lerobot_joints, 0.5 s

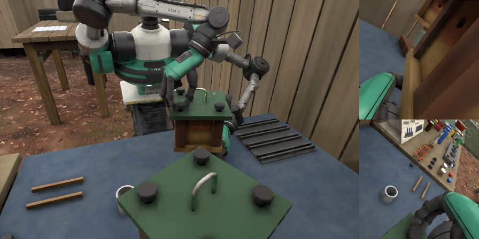R joints 138 -2 -115 72 113 -112 144, 503 -11 253, 0 1 -100, 9 -100 -1, 19, tips 14 29 125, 24 64 126, 6 63 125, -11 43 56, -22 42 51. L joints 39 65 -59 118 126 -3 10, 474 63 58, 0 -95 -30, -100 0 0, 78, tips 15 2 124, 24 -91 125, 6 -91 126, -10 -43 56, -22 -42 51. Torso joints 197. Base. Camera 994 -168 513, -82 26 -51, 30 95 0
{"right_j1.pos": 137.7, "right_j2.pos": -1.7, "right_j3.pos": -115.4, "right_j4.pos": 71.5, "right_j5.pos": 112.9, "right_j6.pos": -111.8, "right_j7.pos": 143.5, "right_grip.pos": 20, "right_thumb_x.pos": 14.2, "right_thumb_y.pos": 29.2, "right_thumb_z.pos": 124.5, "right_index_x.pos": 24.1, "right_index_y.pos": 63.9, "right_index_z.pos": 125.6, "right_middle_x.pos": 6.3, "right_middle_y.pos": 62.8, "right_middle_z.pos": 125.0, "right_ring_x.pos": -10.5, "right_ring_y.pos": 43.3, "right_ring_z.pos": 55.6, "right_little_x.pos": -22.1, "right_little_y.pos": 42.0, "right_little_z.pos": 50.7, "left_j1.pos": 38.6, "left_j2.pos": 65.3, "left_j3.pos": -58.8, "left_j4.pos": 117.6, "left_j5.pos": 125.7, "left_j6.pos": -2.7, "left_j7.pos": 9.7, "left_grip.pos": 81, "left_thumb_x.pos": 14.8, "left_thumb_y.pos": 2.3, "left_thumb_z.pos": 124.4, "left_index_x.pos": 23.6, "left_index_y.pos": -90.7, "left_index_z.pos": 125.5, "left_middle_x.pos": 5.6, "left_middle_y.pos": -90.9, "left_middle_z.pos": 125.8, "left_ring_x.pos": -9.9, "left_ring_y.pos": -42.8, "left_ring_z.pos": 55.6, "left_little_x.pos": -21.7, "left_little_y.pos": -41.9, "left_little_z.pos": 50.7, "t1.pos": 197.2, "forward.pos": 0.0, "left.pos": 0.0, "turn_left.pos": 0.0}

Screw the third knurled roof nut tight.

{"right_j1.pos": 141.5, "right_j2.pos": 8.8, "right_j3.pos": -112.0, "right_j4.pos": 90.6, "right_j5.pos": 99.8, "right_j6.pos": -97.7, "right_j7.pos": 121.0, "right_grip.pos": 29, "right_thumb_x.pos": 14.4, "right_thumb_y.pos": 24.4, "right_thumb_z.pos": 124.7, "right_index_x.pos": 24.2, "right_index_y.pos": 68.9, "right_index_z.pos": 125.8, "right_middle_x.pos": 6.3, "right_middle_y.pos": 68.0, "right_middle_z.pos": 125.1, "right_ring_x.pos": -10.3, "right_ring_y.pos": 42.8, "right_ring_z.pos": 55.8, "right_little_x.pos": -21.7, "right_little_y.pos": 42.0, "right_little_z.pos": 50.7, "left_j1.pos": 38.8, "left_j2.pos": 65.4, "left_j3.pos": -59.0, "left_j4.pos": 117.7, "left_j5.pos": 125.7, "left_j6.pos": -2.5, "left_j7.pos": 9.9, "left_grip.pos": 66, "left_thumb_x.pos": 17.9, "left_thumb_y.pos": -33.7, "left_thumb_z.pos": 122.4, "left_index_x.pos": 22.3, "left_index_y.pos": -72.0, "left_index_z.pos": 124.8, "left_middle_x.pos": 5.0, "left_middle_y.pos": -73.0, "left_middle_z.pos": 123.8, "left_ring_x.pos": -10.1, "left_ring_y.pos": -42.6, "left_ring_z.pos": 55.7, "left_little_x.pos": -21.2, "left_little_y.pos": -41.5, "left_little_z.pos": 51.0, "t1.pos": 197.1, "forward.pos": 0.0, "left.pos": 0.0, "turn_left.pos": 0.0}
